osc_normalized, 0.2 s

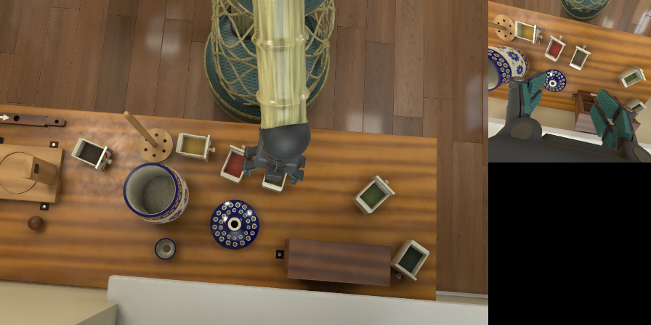R 644 -87 317, 8 -3 -100, 24 97 -1, 88. Base. Camera 793 -162 1291, -17 2 -99, 7 100 0

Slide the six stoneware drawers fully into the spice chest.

[0.039, 0.291, -0.188, -0.004, -0.032, -0.162, -0.57, 0.000, 0.000, 0.000]
